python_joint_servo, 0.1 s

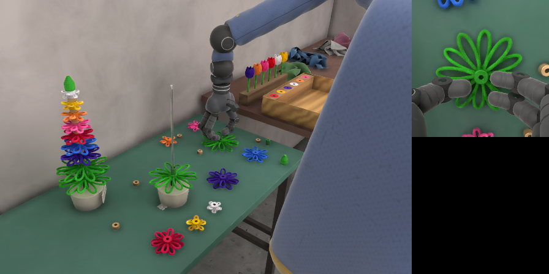R joints 104 36 -126 104 -62 5 70, 742 -232 27, -1 -1 -100, 6 100 -1, 23, tips 0 -24 158, 15 22 160, -15 22 160. Torso joints 592. Camera -119 553 674, 67 -56 -49, -63 -78 3
arm.servo_j([1.818, 0.628, -2.192, 1.822, -1.080, 0.082, 1.213])
arm.gripper.move(0.023)
arm.move_thumb(0.000, -0.024, 0.158)
arm.move_index(0.015, 0.022, 0.160)
arm.move_middle(-0.015, 0.022, 0.160)
torso.move(0.592)

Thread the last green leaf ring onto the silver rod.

arm.servo_j([1.804, 0.628, -2.192, 1.819, -1.073, 0.070, 1.211])
arm.move_index(0.015, 0.023, 0.160)
